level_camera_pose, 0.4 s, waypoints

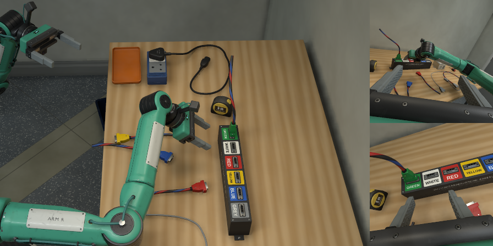R 94 1295 1092, 72 70 6, 1 8 -100, 66. L -327 1105 1237, 84 7 -54, -52 -16 -84, 110. Camera 1429, 2 75 66, 100 -2 0
R524824523572570506501508400066 L418776559584507446448484416110

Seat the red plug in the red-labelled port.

R519829500551586509491515402066
